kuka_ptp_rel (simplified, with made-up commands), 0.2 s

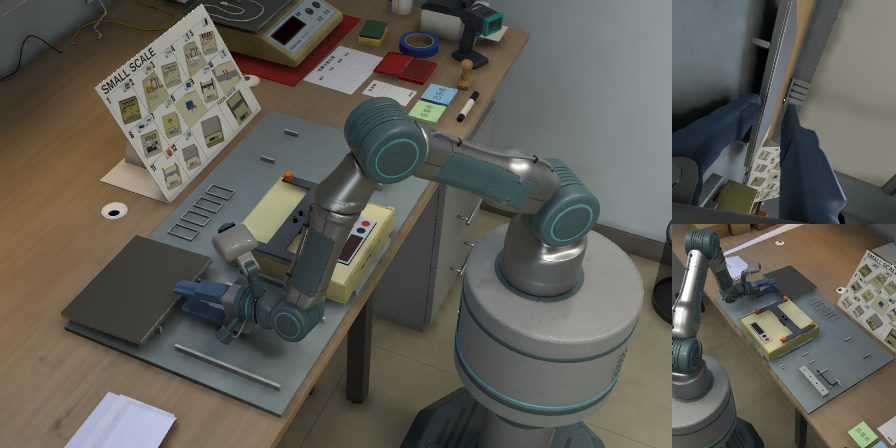R joints -46 52 111 49 -68 77, 618 364 73, 98 2 -18, 18 1 98, 30. Torso joints 69. Base. Camera -149 1273 1259, 33 -67 -66, -89 -45 1

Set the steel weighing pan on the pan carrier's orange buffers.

PTP_REL {A1 0.70, A2 1.95, A3 -1.57, A4 -0.97, A5 -0.47, A6 0.68}
